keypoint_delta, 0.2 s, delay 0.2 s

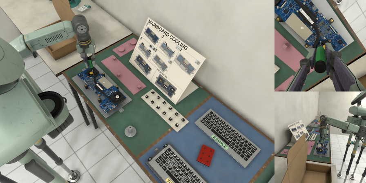R -258 830 798, 0 100 0, -100 0 1, 20. Base. Camera 974, 0 81 59, 100 0 0

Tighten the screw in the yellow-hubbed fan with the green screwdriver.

R500496500481499503521499498
